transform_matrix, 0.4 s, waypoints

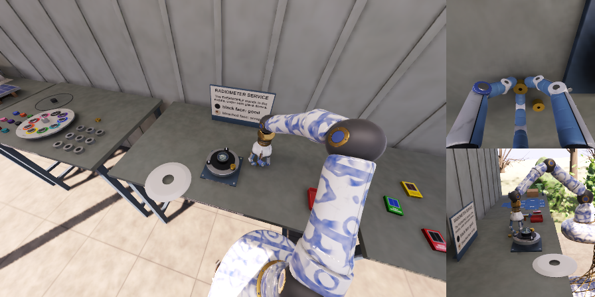R 535 140 21, -1 0 -100, 49 87 0, 18, tips 0 -16 146, 14 8 146, -16 9 146. Base. Head 17 48. Camera 16 173 674, 64 19 -74, 29 -96 0
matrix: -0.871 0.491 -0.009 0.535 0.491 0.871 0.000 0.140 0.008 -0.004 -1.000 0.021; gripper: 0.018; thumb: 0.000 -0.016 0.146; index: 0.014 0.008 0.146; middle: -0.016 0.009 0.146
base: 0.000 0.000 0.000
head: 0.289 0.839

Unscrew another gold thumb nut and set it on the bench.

matrix: -0.874 0.486 -0.009 0.535 0.486 0.874 -0.001 0.140 0.007 -0.005 -1.000 0.016; gripper: 0.003; thumb: -0.001 -0.008 0.142; index: 0.004 0.003 0.141; middle: -0.005 0.002 0.140
head: 0.287 0.839
